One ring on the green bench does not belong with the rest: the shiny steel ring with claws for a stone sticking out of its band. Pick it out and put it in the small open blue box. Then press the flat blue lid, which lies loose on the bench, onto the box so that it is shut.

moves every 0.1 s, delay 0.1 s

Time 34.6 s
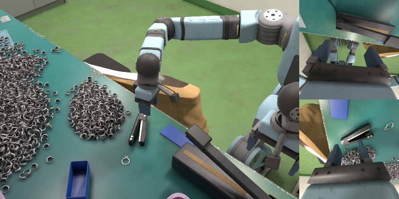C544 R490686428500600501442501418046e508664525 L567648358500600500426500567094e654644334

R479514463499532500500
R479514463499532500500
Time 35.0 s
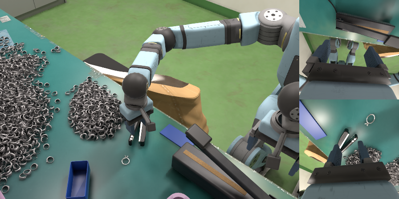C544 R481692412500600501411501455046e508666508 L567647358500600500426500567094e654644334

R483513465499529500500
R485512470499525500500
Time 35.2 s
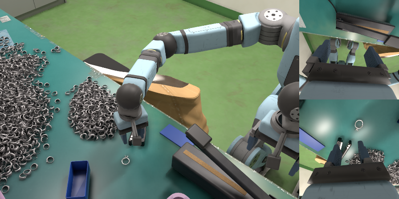C544 R478694406501600500404501471046e509667499 L567648358500600500426500567094e654644334

R488509479500517501500
R492506488500511501500
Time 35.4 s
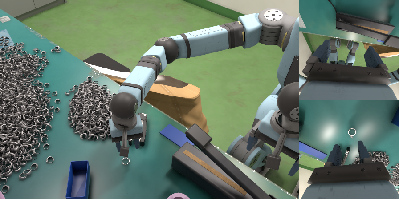C544 R476696401501600501401501484046e510667493 L567648358500600500426500567094e654644334

R496503494499506501500
R498501497
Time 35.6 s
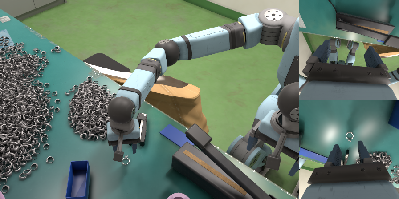C544 R475697400500600500401500490046e511667491 L567648358500600500426500567094e654644334

hold
R500500500500500500500
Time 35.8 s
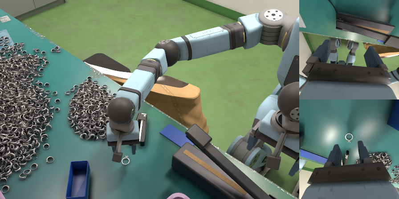C544 R475697399500600500401500490046e511667491 L567648358500600500426500567094e654644334

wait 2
R500509501500501500500
R500517502500502500500
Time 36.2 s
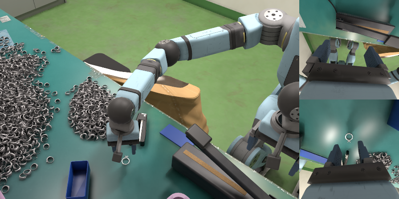C544 R475697399500600500401500490046e511668491 L567648358500600500426500567094e654644334

R500523502500503500500
R501524502500503500500
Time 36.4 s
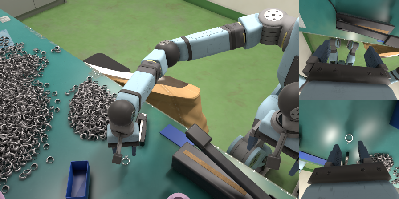C544 R474703400500600500400500493046e511670492 L567648358500600500426500567094e654644334

R501521501500502500500
R500516500500502500500
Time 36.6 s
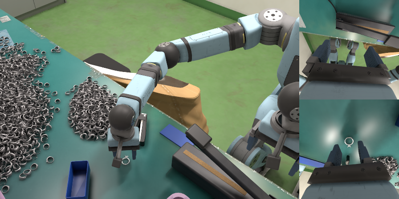C544 R475707400500600500400500494046e511672493 L567648358500600500426500567094e654644334

R500512500
R501510500
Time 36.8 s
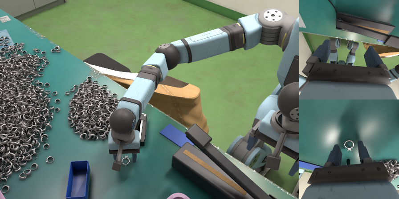C544 R475710400500600500400500495046e511673493 L567648358500600500426500567094e654644334

R501506500
R500502500
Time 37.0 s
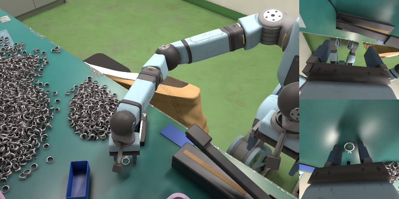C544 R475712400500600500400500495046e511674493 L567648358500600500426500567094e654644334

R500500500500500500497
hold
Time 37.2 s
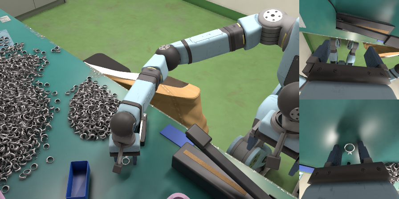C544 R475712400500600500400500495046e511674493 L567648358500600500426500567094e654644334

hold
R500500500500500500497
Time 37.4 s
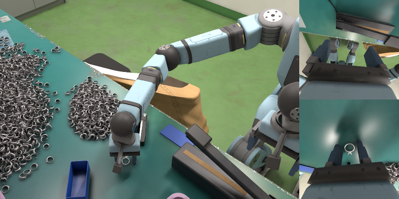C544 R475712400500600500400500495043e511674493 L567648358500600500426500567094e654644334

hold
R500500500500500500497
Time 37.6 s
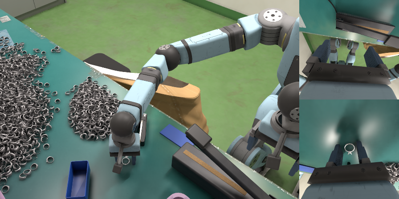C544 R475712400500600500400500495040e511674493 L567648358500600500426500567094e654644334

hold
R500500500500500500497
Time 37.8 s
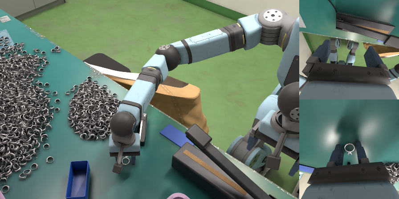C544 R475712400500600500400500495037e511674493 L567648358500600500426500567094e654644334

hold
R500500500500500500497
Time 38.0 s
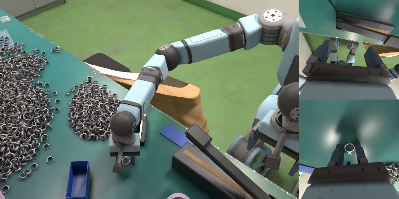C544 R475712400500600500400500495034e511674493 L567648358500600500426500567094e654644334

hold
R500500500500500500497
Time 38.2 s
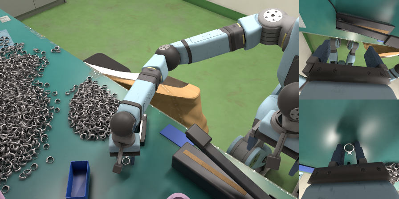C544 R475712400500600500400500496031e511674493 L567648358500600500426500567094e654644334

hold
R500500500500500500497
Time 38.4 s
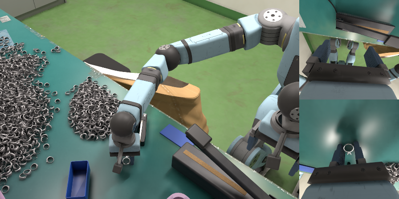C544 R475712400500600500400500496028e511674493 L567648358500600500426500567094e654644334

hold
hold
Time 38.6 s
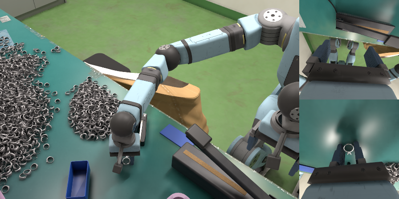C544 R475712400500600500400500495027e511674493 L567648358500600500426500567094e654644334

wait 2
R500489500500497500500
R499477499500493500500
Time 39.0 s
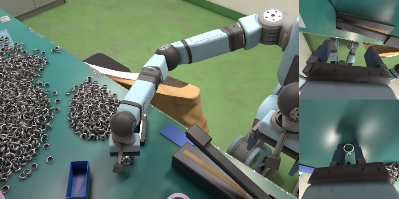C544 R475711400500600500400500494027e511673493 L567648358500600500426500567094e654644334

R497464499499489500500
R495459499498484500500
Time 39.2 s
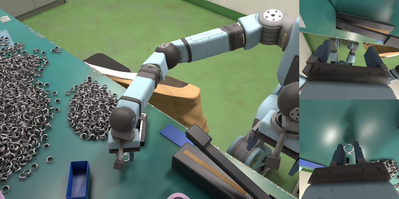C544 R474703400500600500401500485027e511670493 L567648358500600500426500567094e654644334

R488467498495477501500
R481479496493472502500
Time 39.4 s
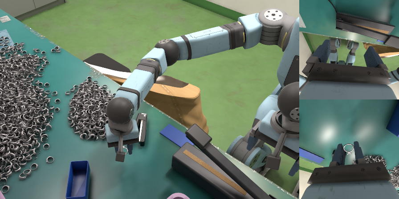C544 R471694399499600495407498463027e510666492 L567647358500600500426500567094e654644334

R476488496492470503500
R475493495491470505500
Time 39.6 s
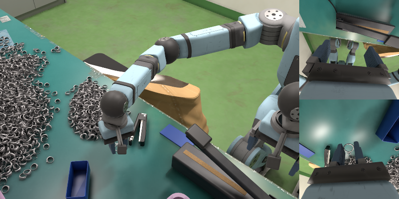C544 R467692399499599490415494448027e510664492 L567648358500600500426500567094e654644334

R475496494491471506500
R476498494491471507500
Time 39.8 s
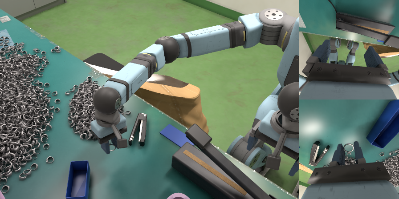C544 R461691397498598483429486431027e510664491 L567647358500600500426500567094e654644334

R476499494491471508500
R475499494491471509500
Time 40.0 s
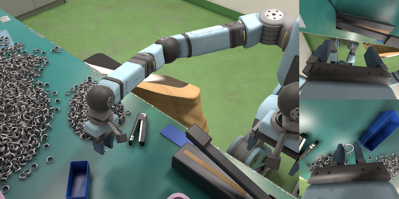C544 R454691396497596473452475416027e510663491 L567648358500600500426500567094e654644334

R475498494492471510500
R476498495492472511500
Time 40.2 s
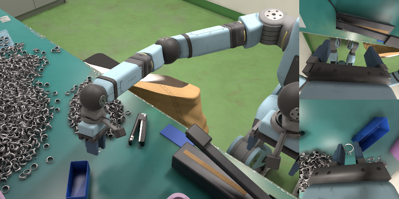C544 R450691395496595469468469410027e511663489 L567648358500600500426500567094e654644334

R478499495492475510500
R481500496493479510500
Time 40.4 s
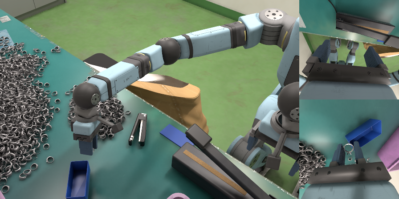C544 R445690394496592462489462408027e511662487 L567647358500600500426500567094e654644334

R487499497496485508500
R492498498498490505500
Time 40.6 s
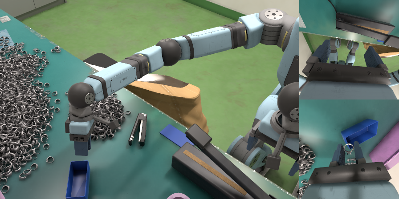C544 R442690393495591458503458409027e511662485 L567648358500600500426500567094e654644334

R496498498498495503500
R498500499
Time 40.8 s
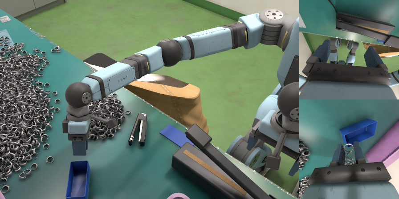C544 R441690392495590456508457410027e512662484 L567648358500600500426500567094e654644334

hold
R500500499500500500500
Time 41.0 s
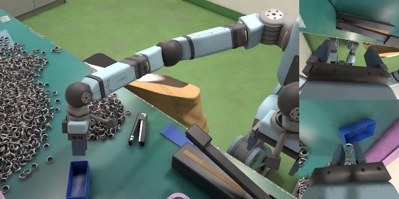C544 R441690393495590456508457410027e512662484 L567648358500600500426500567094e654644334

hold
hold
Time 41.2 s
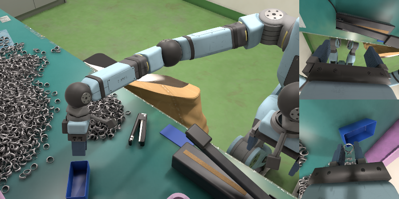C544 R441690392495590456508457410027e512662484 L567648358500600500426500567094e654644334

R499508497
R498516494
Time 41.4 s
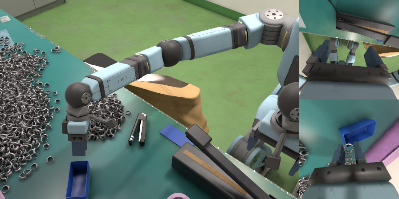C544 R441691392495590456508457410027e512662483 L567647358500600500426500567094e654644334

R498520491
R499520491
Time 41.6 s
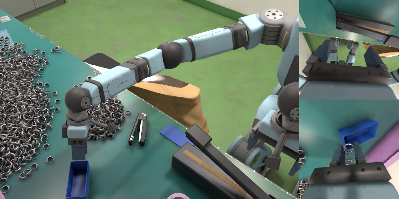C544 R440696390495590456508457410027e513663480 L567648358500600500426500567094e654644334

R500520490
R498519491
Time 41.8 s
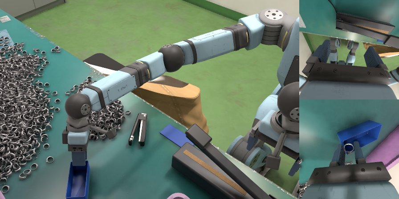C544 R440701387495590456508457410025e514664477 L567647358500600500426500567094e654644334

R499517491500500500497
R499514493
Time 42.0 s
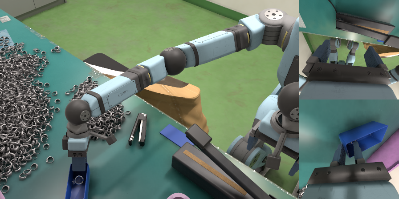C544 R440705385495590456508457410025e516665474 L567648358500600500426500567094e654644334

R500499501
R501493503500500500497
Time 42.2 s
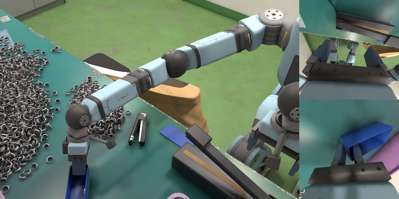C544 R440704386495590456508457410020e516665473 L567648358500600500426500567094e654644334

hold
R500500499500500500497
